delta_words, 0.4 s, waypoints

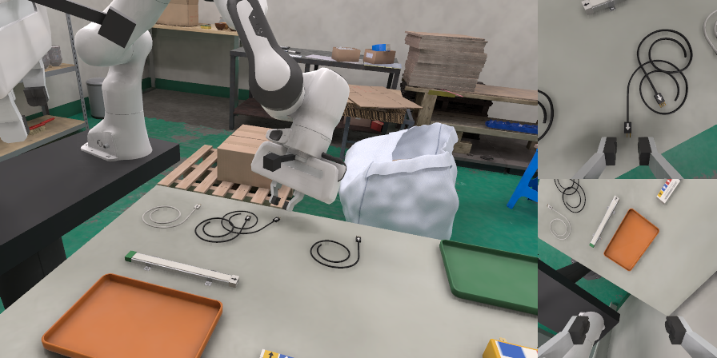R -219 106 328, 6 100 6, 33 4 -94, 80. L 52 379 649, -34 85 -40, -77 0 64, 22. Camera 420, 3 45 89, 100 -6 0

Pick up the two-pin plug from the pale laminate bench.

R right 0 L left 11 down 25 near 12 tipaway 0
